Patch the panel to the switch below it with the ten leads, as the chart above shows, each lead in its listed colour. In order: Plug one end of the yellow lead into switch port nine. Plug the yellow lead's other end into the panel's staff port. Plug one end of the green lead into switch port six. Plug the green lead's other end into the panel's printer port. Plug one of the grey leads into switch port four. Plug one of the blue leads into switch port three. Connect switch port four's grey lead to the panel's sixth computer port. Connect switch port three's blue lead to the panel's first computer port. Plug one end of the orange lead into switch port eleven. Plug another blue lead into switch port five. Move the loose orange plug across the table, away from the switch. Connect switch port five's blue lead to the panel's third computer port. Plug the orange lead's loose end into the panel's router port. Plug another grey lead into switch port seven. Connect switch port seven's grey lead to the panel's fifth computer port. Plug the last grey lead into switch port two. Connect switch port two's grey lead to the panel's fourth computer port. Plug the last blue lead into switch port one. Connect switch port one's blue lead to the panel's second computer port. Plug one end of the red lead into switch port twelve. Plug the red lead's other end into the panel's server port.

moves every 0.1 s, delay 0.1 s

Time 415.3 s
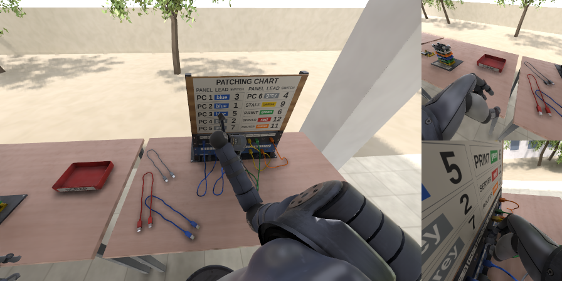C541 R531623388495577564600500507004t514533623i516560626m507545563r490543556l478542550e543629297 L376617261546577544569500428018t515476624i515430625m507457574r490460566l479461560e403595150 E465542

R499500499t500498500i500502500
R500501490501500500500
R501502482502500500500t501500500
R501502486t500501500
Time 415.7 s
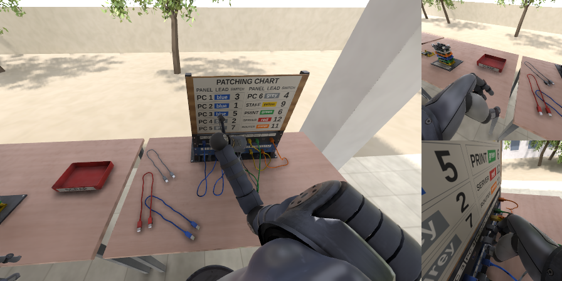C541 R531624385495576565600500508007t514531623i516563626m507545563r490543556l478542550e544630295 L376617261546577544569500428018t515476624i515430625m507457574r490460566l479461560e404594149 E465542

Ri500499499
R501500500t500500501i499501499m500500502r500499502l500499501
Rt501499501m500499507r500498506l500498505
Rt501502501i500497501m499498511r500497510l501498509
